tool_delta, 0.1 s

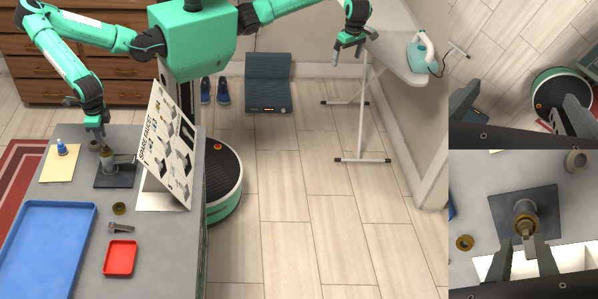R -417 1005 1070, 1 100 -1, 0 1 100, 28. L 500 921 1452, 0 100 0, -87 0 -50, 110. Base. Camera 1187, 1 70 71, 100 -1 0

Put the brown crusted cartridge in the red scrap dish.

R498504503499500500500 L500501500
